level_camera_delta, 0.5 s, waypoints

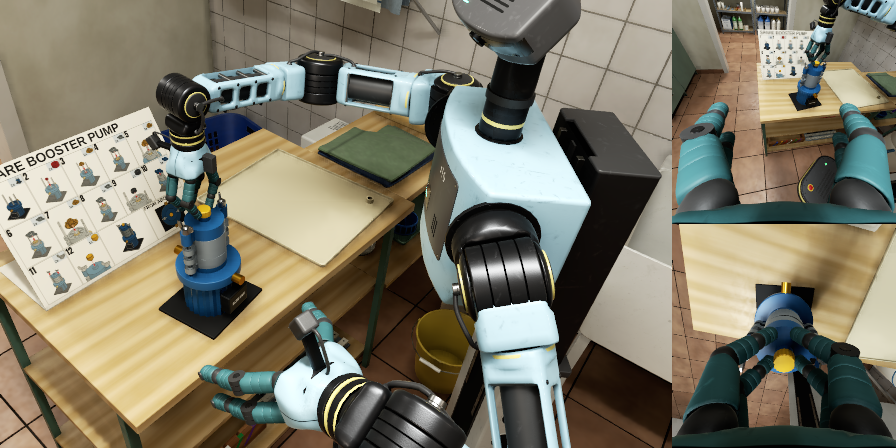R -220 635 835, 0 100 1, 42 -1 91, 12, tips 19 -14 131, 19 14 131, -19 18 132, -19 -18 132. L -36 487 378, -56 43 71, 76 -8 65, 112, tips 19 66 131, 19 -66 131, -19 -66 131, -19 66 131. Base. Camera 1670, 5 62 78, 100 -8 0

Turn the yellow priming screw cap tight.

R500500501500504501515t500492500i500508500m500481489r500520489 L500500500
